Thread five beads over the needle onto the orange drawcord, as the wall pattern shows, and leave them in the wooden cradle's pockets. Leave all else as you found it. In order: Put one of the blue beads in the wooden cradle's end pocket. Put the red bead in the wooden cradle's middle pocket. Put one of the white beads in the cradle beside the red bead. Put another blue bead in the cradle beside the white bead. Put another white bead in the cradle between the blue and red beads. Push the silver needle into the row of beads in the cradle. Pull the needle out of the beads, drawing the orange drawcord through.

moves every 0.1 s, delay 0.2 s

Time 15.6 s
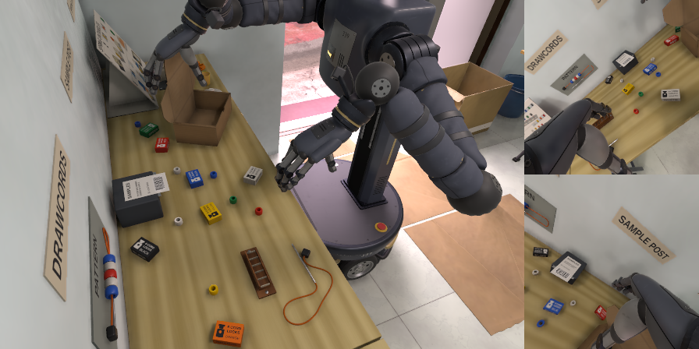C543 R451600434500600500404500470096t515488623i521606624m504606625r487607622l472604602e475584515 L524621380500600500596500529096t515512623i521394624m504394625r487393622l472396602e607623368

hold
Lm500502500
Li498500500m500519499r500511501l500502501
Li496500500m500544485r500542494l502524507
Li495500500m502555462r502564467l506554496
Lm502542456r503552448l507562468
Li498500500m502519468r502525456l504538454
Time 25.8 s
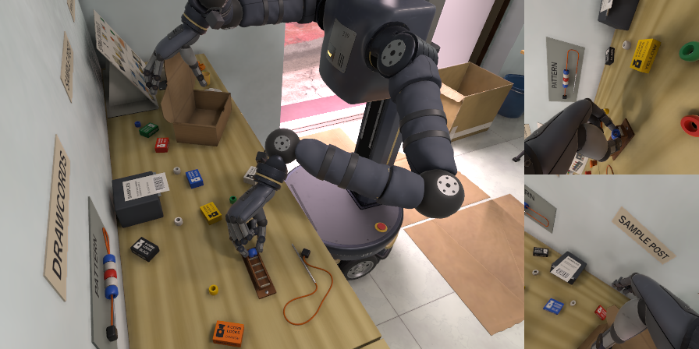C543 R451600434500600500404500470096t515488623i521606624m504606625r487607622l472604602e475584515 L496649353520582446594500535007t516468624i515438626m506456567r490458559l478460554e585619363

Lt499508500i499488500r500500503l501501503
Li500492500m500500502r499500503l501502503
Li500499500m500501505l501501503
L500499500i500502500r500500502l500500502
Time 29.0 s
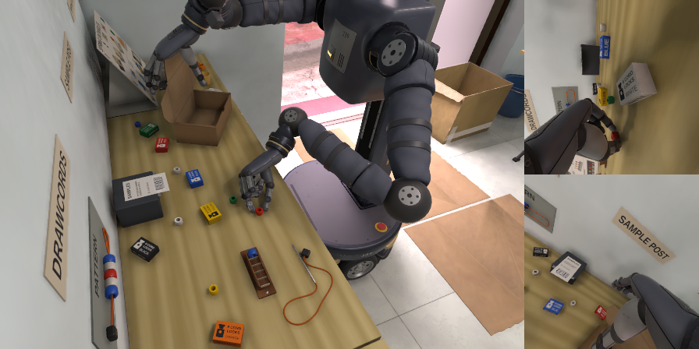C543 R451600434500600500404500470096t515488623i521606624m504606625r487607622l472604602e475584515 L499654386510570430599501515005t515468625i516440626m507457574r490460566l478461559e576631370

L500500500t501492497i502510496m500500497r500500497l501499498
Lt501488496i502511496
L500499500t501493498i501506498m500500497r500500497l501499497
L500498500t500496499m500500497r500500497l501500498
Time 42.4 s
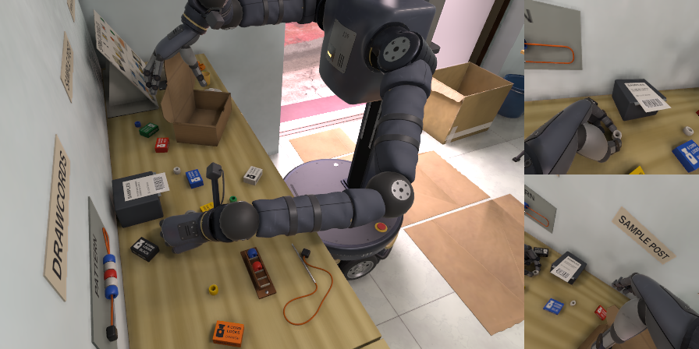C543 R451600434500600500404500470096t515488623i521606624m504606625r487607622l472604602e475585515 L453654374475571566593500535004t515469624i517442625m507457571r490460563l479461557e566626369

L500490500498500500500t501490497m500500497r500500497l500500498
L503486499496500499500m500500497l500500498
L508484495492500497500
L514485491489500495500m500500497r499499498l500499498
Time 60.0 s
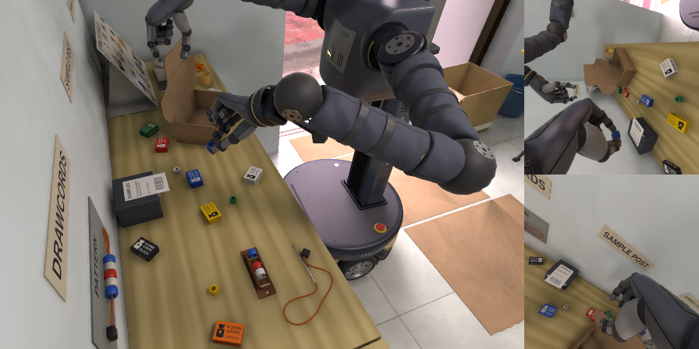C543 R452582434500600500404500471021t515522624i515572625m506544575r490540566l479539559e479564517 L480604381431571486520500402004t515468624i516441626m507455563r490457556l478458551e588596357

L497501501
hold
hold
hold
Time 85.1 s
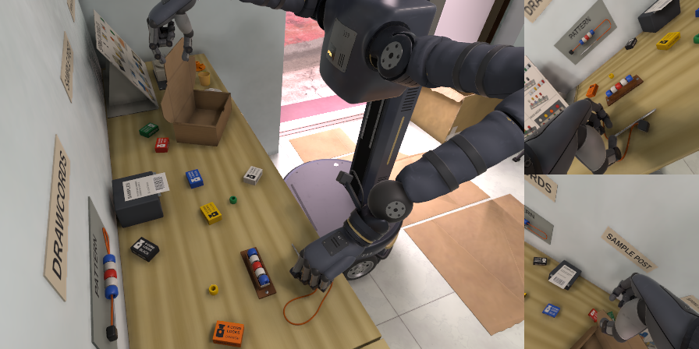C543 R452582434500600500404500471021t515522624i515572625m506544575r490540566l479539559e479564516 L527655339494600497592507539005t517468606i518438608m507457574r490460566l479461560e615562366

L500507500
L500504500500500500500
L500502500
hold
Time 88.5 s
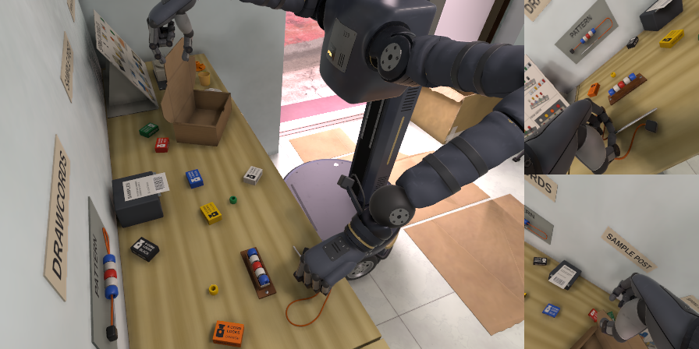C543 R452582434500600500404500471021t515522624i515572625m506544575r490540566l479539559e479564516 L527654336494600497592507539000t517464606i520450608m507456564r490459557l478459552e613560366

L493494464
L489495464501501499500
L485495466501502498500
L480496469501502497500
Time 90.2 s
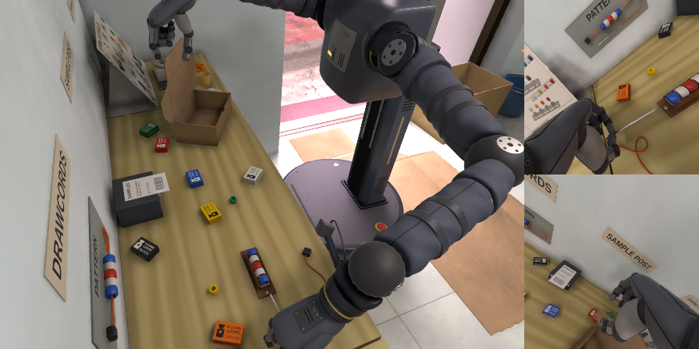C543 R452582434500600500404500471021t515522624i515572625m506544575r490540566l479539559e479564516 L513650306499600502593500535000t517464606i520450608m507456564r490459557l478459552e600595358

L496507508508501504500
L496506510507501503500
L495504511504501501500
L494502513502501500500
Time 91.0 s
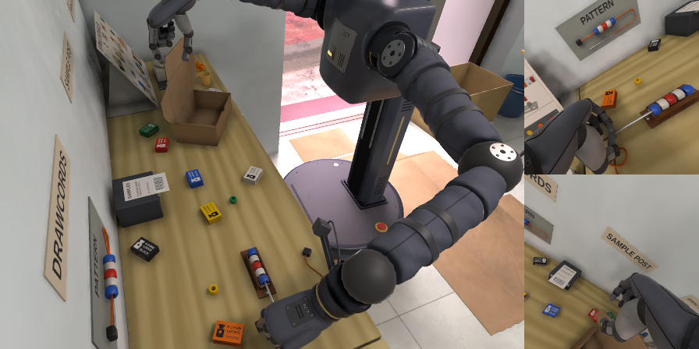C543 R451582434500600500404500471021t515522624i515572625m506544575r490540566l479539559e479564516 L509654315494599516594500533000t517464606i520450608m507456564r490459557l478459552e599598358

L493499517
L493499516
L494500517
L494500517
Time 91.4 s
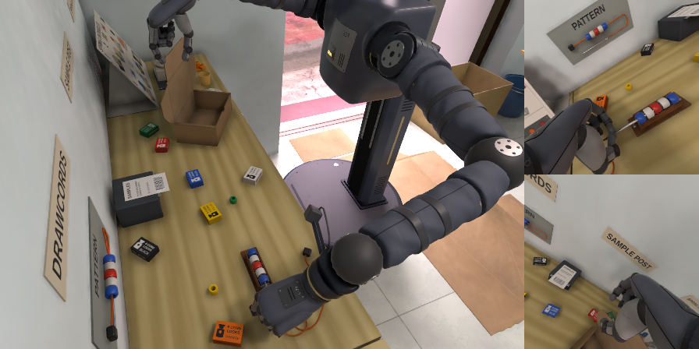C543 R452582434500600500404500471021t515522624i515572625m506544575r490540566l479539559e479564516 L506654323495599516594500533000t517464606i520450608m507456564r490459557l478459552e601596358

L494500515
L495499512500500501500
L496499509
L498500506
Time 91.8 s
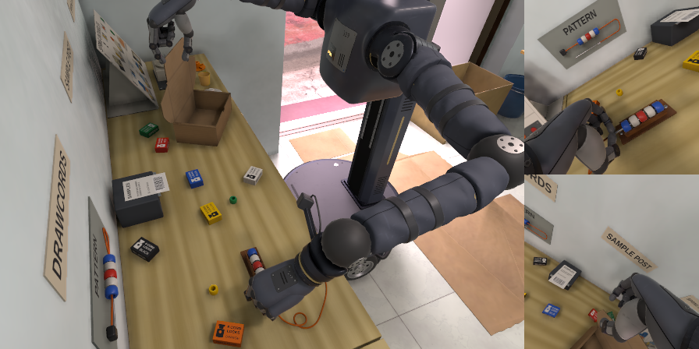C543 R452582434500600500404500471021t515522624i515572625m506544575r490540566l479539559e479564516 L503654329494599516594500533000t517464606i520450608m507456564r490459557l478459552e602595358

hold
hold
hold
Lt500498499i500502499
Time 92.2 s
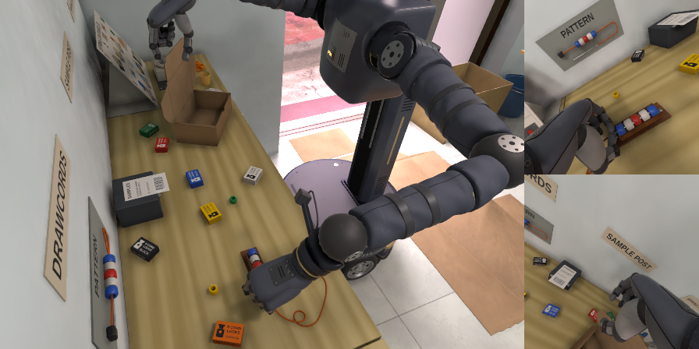C543 R452582434500600500404500471021t515522624i515572625m506544575r490540566l479539559e479564516 L503654331494599516594501533000t517464606i520450608m507456564r490459557l478459552e602594358

L500500499t500500499i500501500
L501500498499499499500t500502500i500499500
L502500497497499498500t500503500i500497500
L504501493493499497500t500504500i500495500
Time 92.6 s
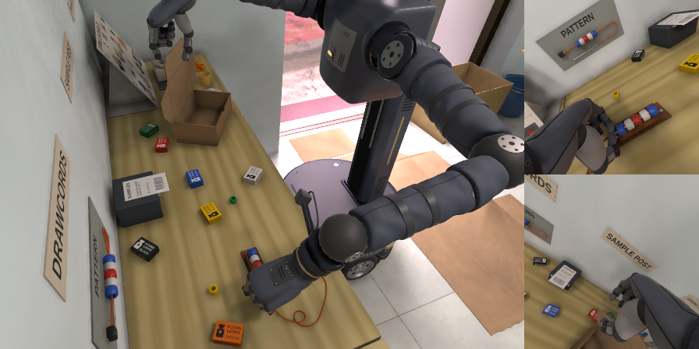C543 R452582434500600500404500471021t515522624i515572625m506544575r490540566l479539559e479564516 L503654331494599516594501533000t517464606i520450608m507456564r490459557l478459552e602594358

L505502490490499496500t500507501i499488500m500501502r500500502l500500502
L505502490490498497500t500504500m500501506r501502503l501502503
L504501492493499498500t500500501i498493500r500501506l501502505
L502500496496500498500t500498500i499498500m499500506
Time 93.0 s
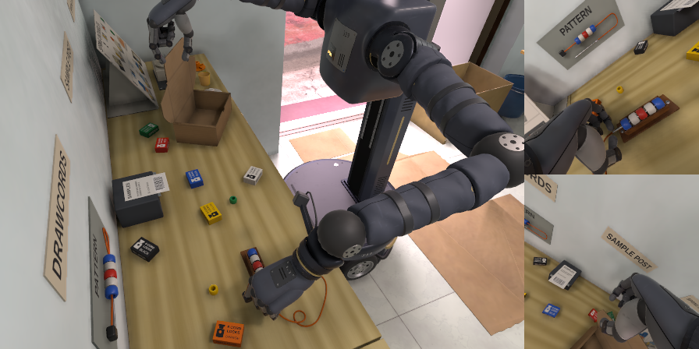C543 R452582434500600500404500471021t515522624i515572625m506544575r490540566l479539559e479564516 L505655327498600505594500535006t517470606i519441608m507456565r490459558l478459553e602594358

Lm499500505l500500504
Lr500500502l500500502
Lr500500502l500500502
Lt500496500i500504500r500500502
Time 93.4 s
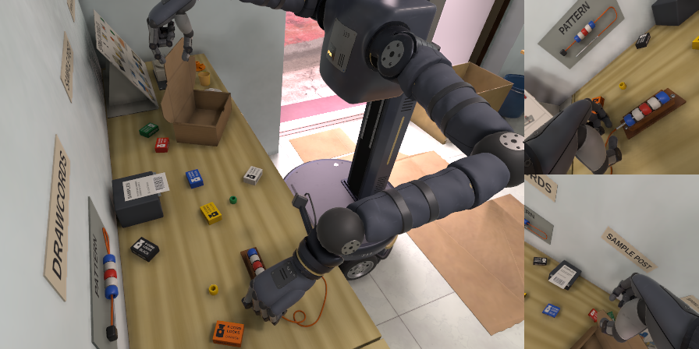C543 R451582434500600500404500471021t515522624i515572625m506544575r490540566l479539559e479564516 L505655325500600500594500535007t517469606i518437608m506457574r490460564l478461558e602593358

Lt500495500i500505500
Li500505500
Li501505500
Lt500499500i501505500
Lt500499500i501505500
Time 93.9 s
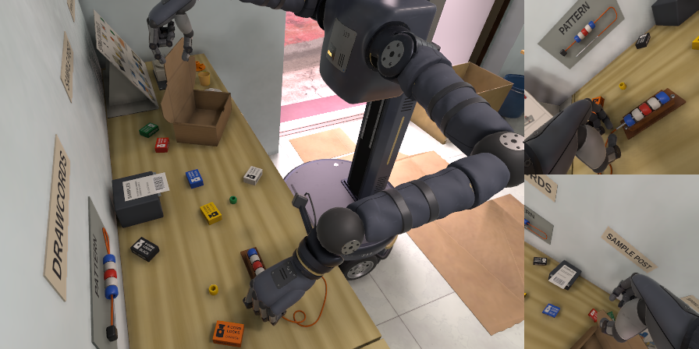C543 R452582434500600500404500471021t515522624i515572625m506544575r490540566l479539559e479564516 L505655325500600500594500535001t517465606i518441608m506457574r490460566l478461559e602593358

Lt500498500i500505500
Lt500497500i500505499
Lt500497500i500505499
Lt500496499i501505498
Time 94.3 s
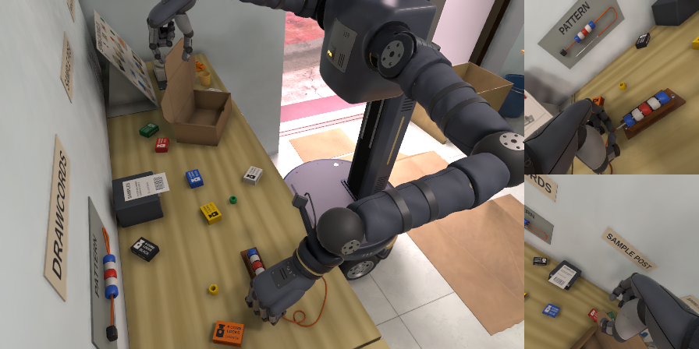C543 R452582434500600500404500471021t515522624i515572625m506544575r490540566l479539559e479564516 L505655325500600500594500535000t517463607i519447608m506457574r490460566l478461559e602593358

L500500501t500495499
L500500503t500495499
L499499505t500498498i500502498
L497499507t500496497i501505496m500500498r500500498l501500498
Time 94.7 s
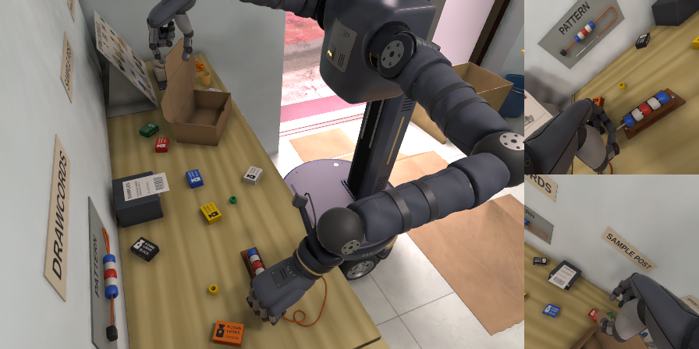C543 R452582434500600500404500471021t515522624i515572625m506544575r490540566l479539559e479564516 L505655325500600500594500535000t518461607i519449609m506457574r490460566l478461559e602593358

L496498508m500500497r500500497
L497498507l501500497
L498499505m500500497r500500497
Lm500500497r500500497l501500498
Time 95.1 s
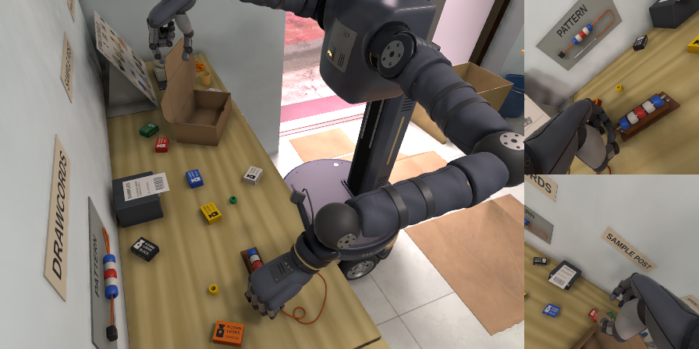C543 R452582434500600500404500471021t515522624i515572625m506544575r490540566l479539559e479564516 L504655328500600500594500535000t518461606i519449608m506457572r490460564l479461558e602593358

Lm500500497l500500498
Lm500500497r500500497l500500498
Lm500500497l500499498
Lr500499498
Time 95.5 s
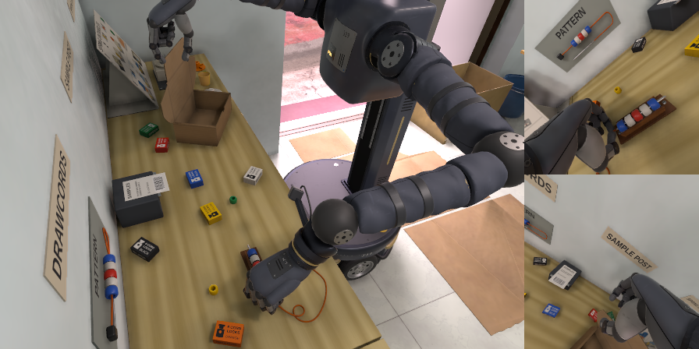C543 R452582434500600500404500471021t515522624i515572625m506544575r490540566l479539559e479564516 L504655329500600500594500535000t518461606i519449608m506457569r490460561l479461555e602593358

L500500501m500499498l500499499
L500500502r500499499l500499499
L499500503r500499499l500499499
L499499503r500499499
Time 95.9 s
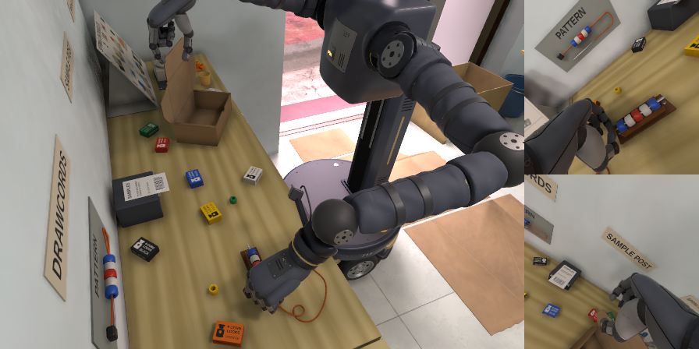C543 R452582434500600500404500471021t515522624i515572625m506544575r490540566l479539559e479564516 L504655329500600500594500535000t518461606i519449608m506456566r490459559l479460553e602593358

L499499503r500499499
hold
L500500501
hold
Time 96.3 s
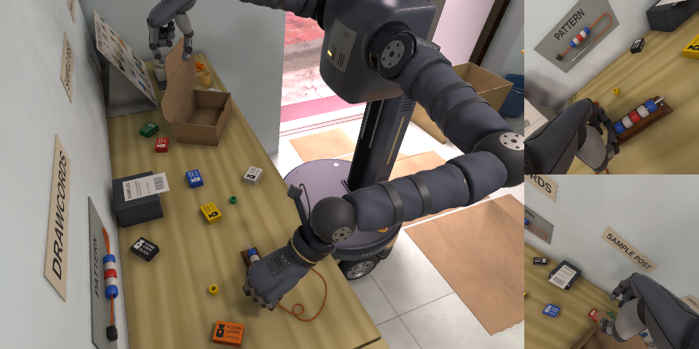C543 R452582434500600500404500471021t515522624i515572625m506544575r490540566l479539559e479564516 L503655331500600500594500535000t518461606i519449608m506456565r490458558l478459552e602593358

hold
hold
L500499500t500497498i501504498
L500498500t500501499i500498499m500501503r500501504l500500502
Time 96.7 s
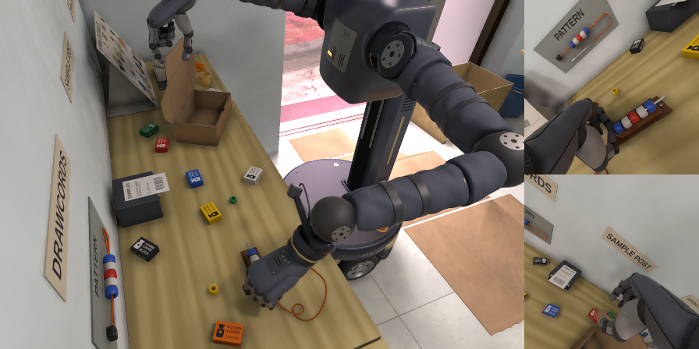C543 R452582434500600500404500471021t515522624i515572625m506544575r490540566l479539559e479564516 L503655331500600500594500535000t518461606i519449608m506456565r490458557l478459552e602593358

Lt500505500i499492500m500501504l501502505
L500497501t500507500i499490500m500501508r500501507l500501504
L499493503i498491500
L497489507499500501500i499496500m500500505r500501504l500500502
L494488515498500501500r500500502
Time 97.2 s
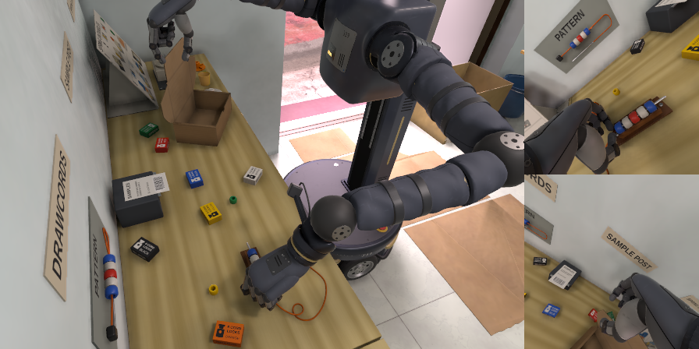C543 R452582434500600500404500471021t515522624i515572625m506544575r490540566l479539559e479564516 L503654331500600500594500535000t518465606i519442608m506457569r490459562l479460556e603593358

L491488524498500501500
L487492533497500501500l500500501
L485497538496500502500
L486503537496500502500
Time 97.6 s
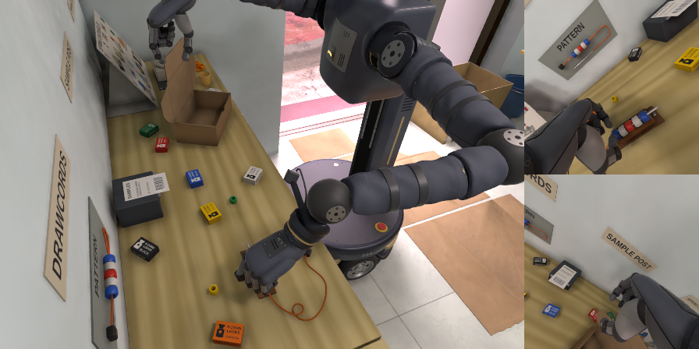C543 R452582434500600500404500471021t515522624i515572625m506544575r490540566l479539559e479564516 L500649339499600497594502535005t518468606i518438608m506457574r490460566l478460558e602592358

L488508531497500502500
L491511521498500501500l501501501
L495512513
L498510506499500500500
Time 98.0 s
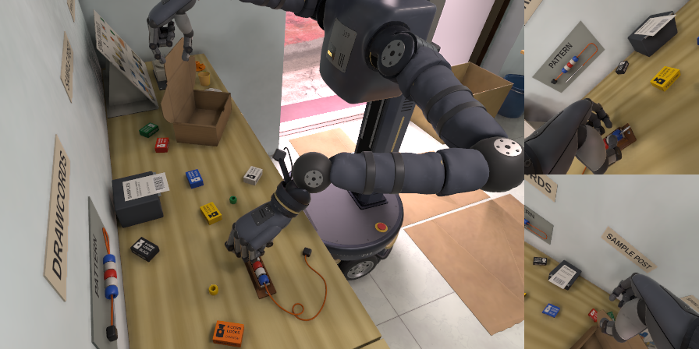C543 R452582434500600500404500471021t515522624i515572625m506544575r490540566l479539559e479564516 L495650352496600492593506535005t518468606i518438608m506457574r490460566l478460559e600597358

L500506502
L500503500
hold
hold
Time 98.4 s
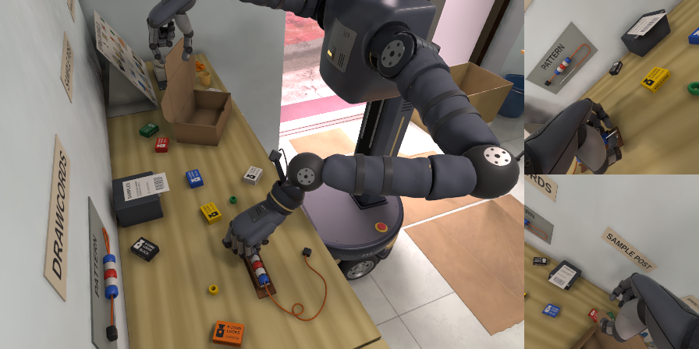C543 R452582434500600500404500471021t515522624i515572625m506544575r490540566l479539559e479564516 L494654355496599491593507535005t518468606i518438608m506457574r490460566l479461560e599600359

hold
Lt500495500i501505500
hold
Li501505500
Li500505500
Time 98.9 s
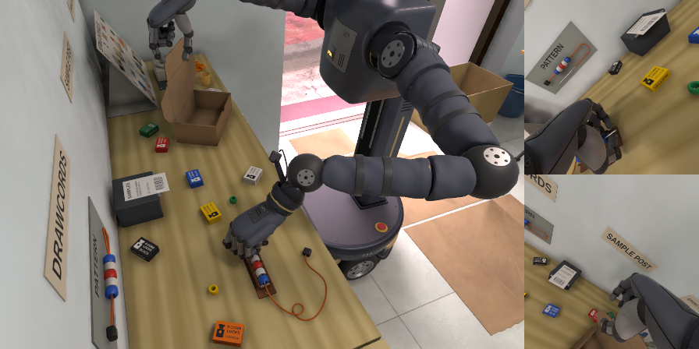C543 R452582434500600500404500471021t515522624i515572625m506544575r490540566l479539559e479564516 L494654355496599491593507535002t518466606i518440608m506457574r490460566l479461560e599601359

Li500505500
Li500505500
Lt500498500
Lt500496500i500501500
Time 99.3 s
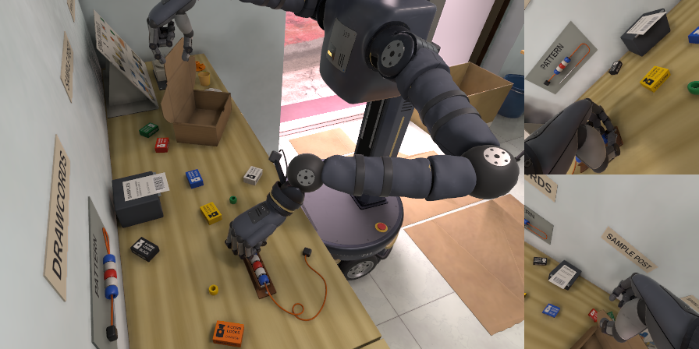C543 R452582434500600500404500471021t515522624i515572625m506544575r490540566l479539559e479564516 L494654355496599491593507535000t518463606i519447608m506457574r490460566l479461560e599601359

Lt500499499i500502499
Lt500498498i501504497m500500497r500500497l500500498
L500500501
L499500503t500497498i501505497m500500497l501500497
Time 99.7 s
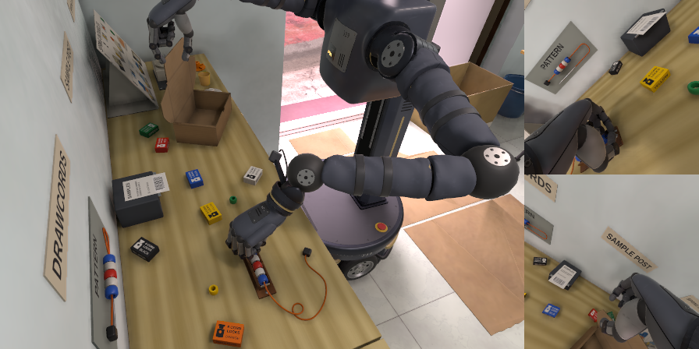C543 R452582434500600500404500471021t515522624i515572625m506544575r490540566l479539559e479564516 L494654355496599491593507535000t518462606i519447608m506457574r490460566l479461560e599601359

L498500507i501504498m500500497r500500497
L496499512m500500497l501500497
L494499518500501500500m500500497r500500497
L493499523500503500500m500500497r500500497l500500498
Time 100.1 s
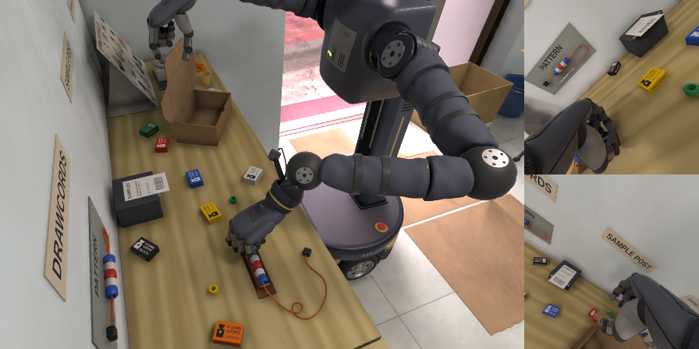C543 R452582434500600500404500471021t515522624i515572625m506544575r490540566l479539559e479564516 L493654357496599491593507535000t518462606i519448608m506457570r490460562l480461556e598601359

L493499524500504500500
L494500522500504500500m500499498r499499498l500499499
L496500518500504500500
L497500513500503500500
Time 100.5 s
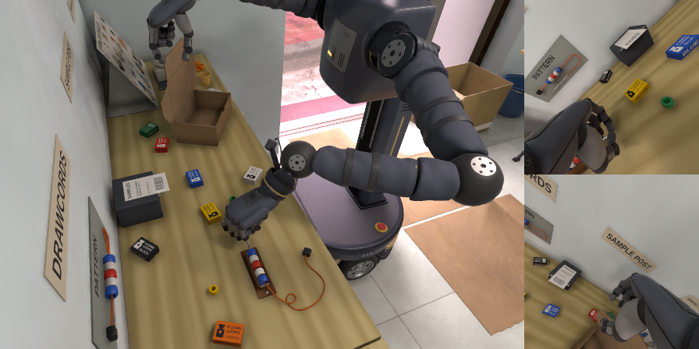C543 R452582434500600500404500471021t515522624i515572625m506544575r490540566l479539559e479564516 L491654367496599491595507531000t518462606i520448608m506457566r491460559l479461554e595606359

L499500508500502500500t501496499m500499499r500499499l500499499
hold
hold
hold
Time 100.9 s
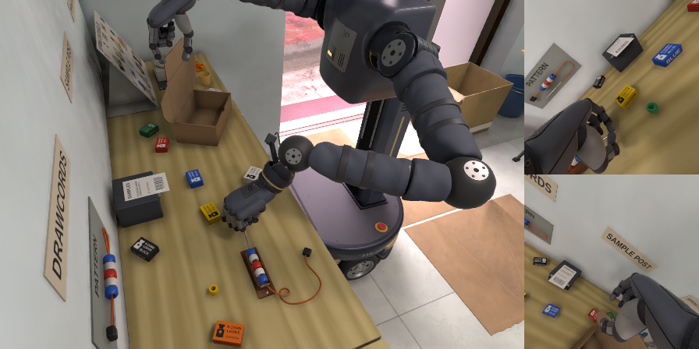C543 R452582434500600500404500471021t515522624i515572625m506544575r490540566l479539559e479564516 L490654371495599491596507527000t518462606i520448608m506455565r490459558l479459553e593608360

hold
L500499502500501500500
L500499505500502500500
L500500508500503500500
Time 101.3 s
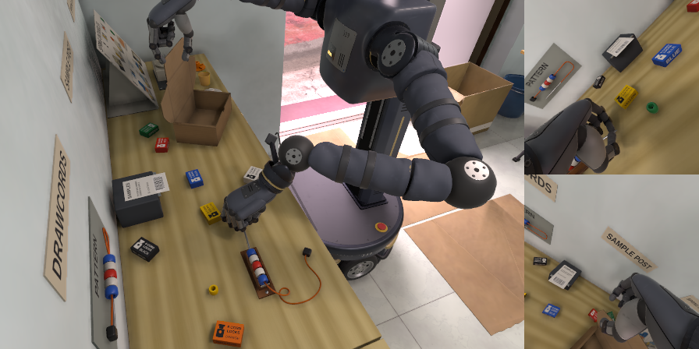C543 R452582434500600500404500471021t515522624i515572625m506544575r490540566l479539559e479564516 L490654371495599491596507527000t518462606i520448608m506455565r490458558l479459553e593608360

L501500512500504500500
L502500515500505500500
L503500516500506500500
L504500514500507500500
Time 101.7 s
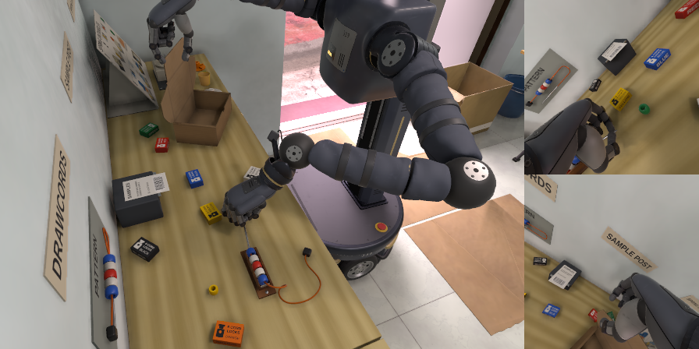C543 R451582434500600500404500471021t515522624i515572625m506544575r490540566l479539559e479564516 L490654376495599491597507522000t518462606i520448608m506455565r490458558l479459553e593608360

L504500512500506500500
L503500509501504500500
L503500506501503500500
L502500503
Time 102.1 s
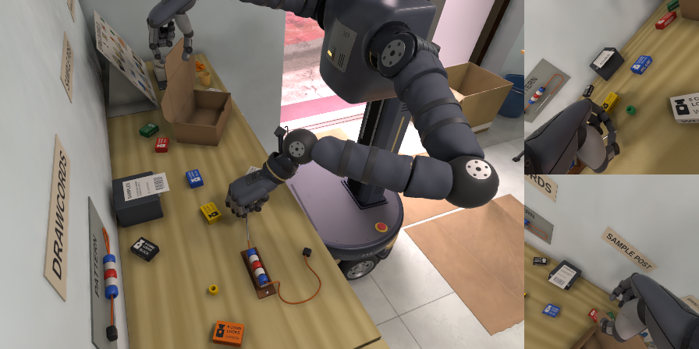C543 R452582434500600500404500471021t515522624i515572625m506544575r490540566l479539559e479564516 L491654381494599492599507514000t518462606i520448608m506455565r490458558l479459553e594608360

hold
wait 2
L501500502500501500500
L503500506500503500500
L507501510500506500500
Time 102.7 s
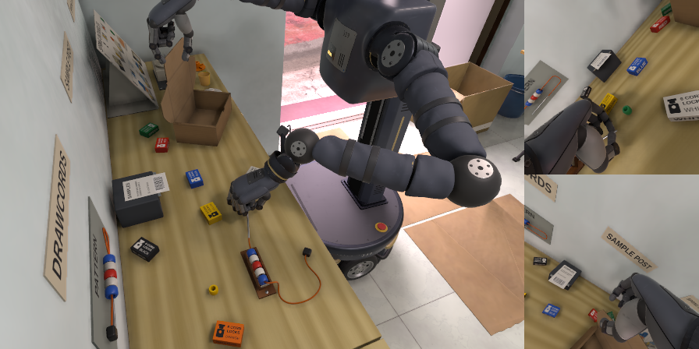C543 R452582434500600500404500471021t515522624i515572625m506544575r490540566l479539559e479564516 L492654382494600492599507512000t518462606i520448608m506455565r490458558l479459553e595607359

L509501514500508500500
L512501518500510500500
L514502520500511500500
L513503518500511500500
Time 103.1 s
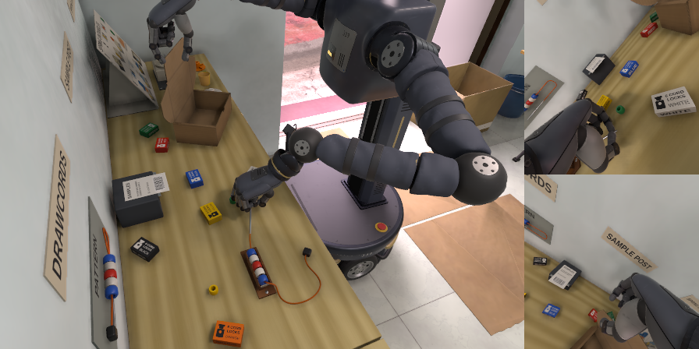C543 R452582434500600500404500471021t515522624i515572625m506544575r490540566l479539559e479564516 L495655387493600493600507502000t518462606i520448608m506455565r490458558l479459553e597604359

L511504516500509500500
L509505512500507500500
L506506507500505500500
L503506504
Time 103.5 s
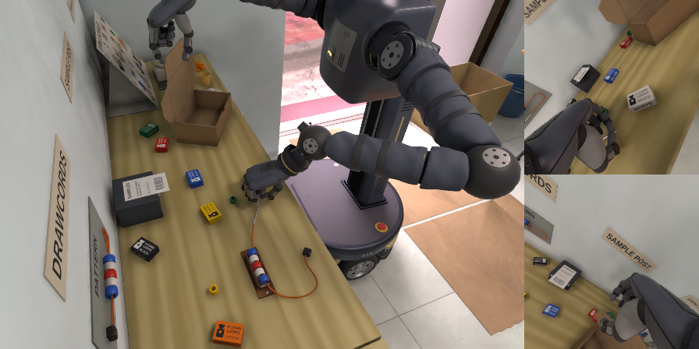C543 R452582434500600500404500471021t515522624i515572625m506544575r490540566l479539559e479564516 L500656394492599494599507489000t518462606i520448608m506455565r490458558l479459553e600601359

L501504502
hold
hold
hold
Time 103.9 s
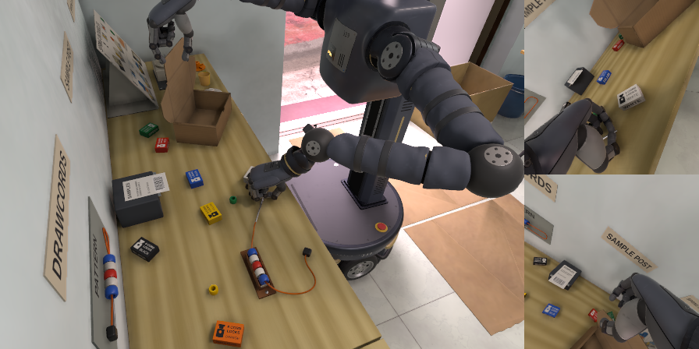C543 R452582434500600500404500471021t515522624i515572625m506544575r490540566l479539559e479564516 L502658396492599494598507484000t518462606i520448608m506455565r490458558l479459553e601600359

Lt501498499i500502499
L500499500t500499500i500501500
L500498500t500502500i500498500
L500498500t500503500i500497500
L500498500t500505501i500495500
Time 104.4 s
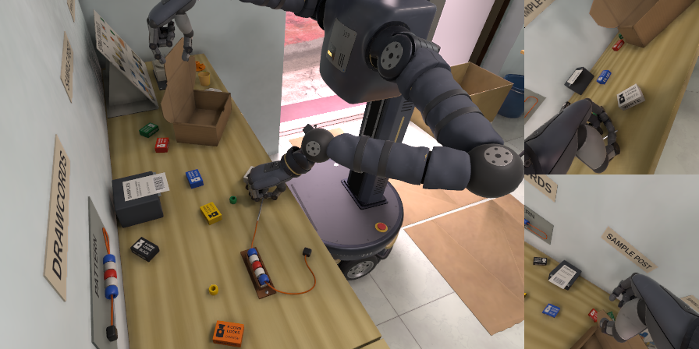C543 R452582434500600500404500471021t515522624i515572625m506544575r490540566l479539559e479564516 L502658396492599494598507484000t518462606i520448608m506455565r490458558l479459553e601600359

L500496500t500509501i499489500m500501503r500500502l500500502
L499490500t499513501i498484500m500501505r500501504l500501504
L498483500t499510500m500501507
L497475499m500500506l500500503
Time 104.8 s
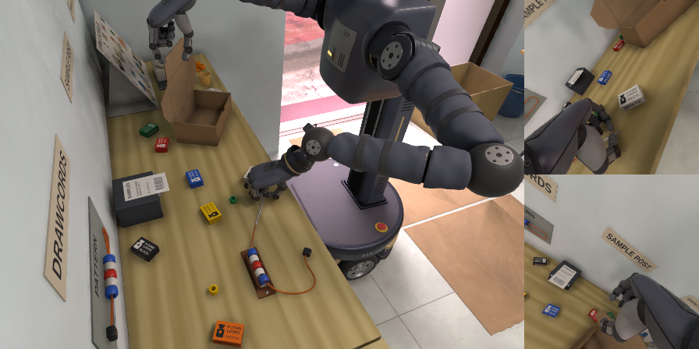C543 R452582434500600500404500471021t515522624i515572625m506544575r490540566l479539559e479564516 L502657396492599494598507484006t518469607i519440608m506456566r490459559l478459554e601599359

L496469498i499498499m500500504r500500502l500500502
L494468497r500500502
L494471498m500500501r500500502l500500501
L495479498r500500502l501500501
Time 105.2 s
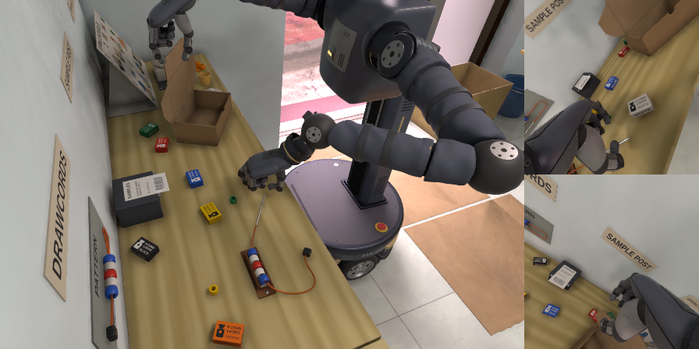C543 R452582434500600500404500471021t515522624i515572625m506544575r490540566l479539559e479564516 L500645395492599494598507484019t517477607i517430608m506456573r490459563l478460557e600597358

L497487499r500500502
L499494500
Lr500500501l500501501
L500499500
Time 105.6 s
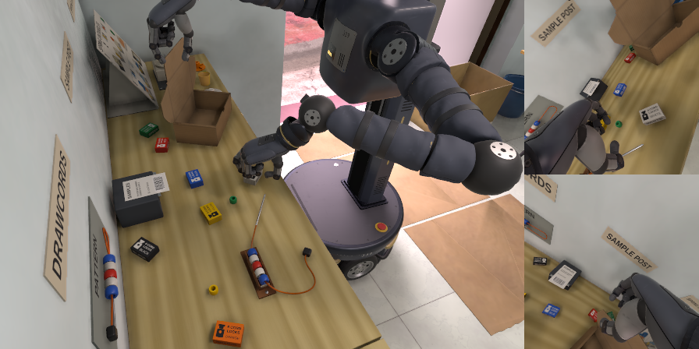C543 R452582434500600500404500471021t515522624i515572625m506544575r490540566l479539559e479564516 L498637395492599494598507484019t517477607i517430607m506456574r490459565l479460559e598598358

hold
hold
hold
hold
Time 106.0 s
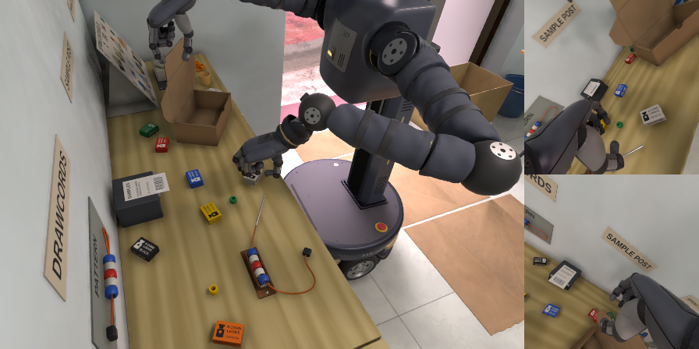C543 R452582434500600500404500471021t515522624i515572625m506544575r490540566l479539559e479564516 L498637395492599494598507484019t517477607i517430607m506456574r490459566l478461559e598598358

hold
hold
hold
hold
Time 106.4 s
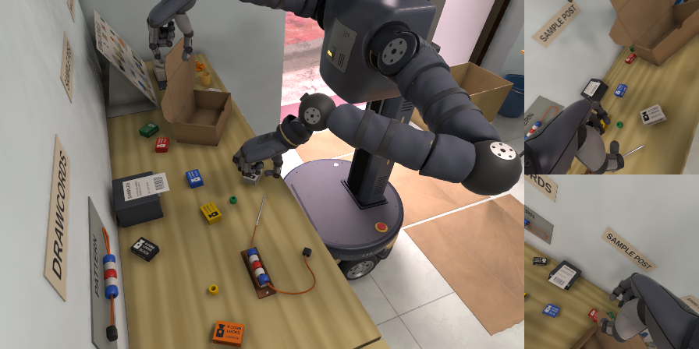C543 R452582434500600500404500471021t515522624i515572625m506544575r490540566l479539559e479564516 L498637395492599494598507484019t517477607i517430607m506456574r490459566l478461559e598598358

done
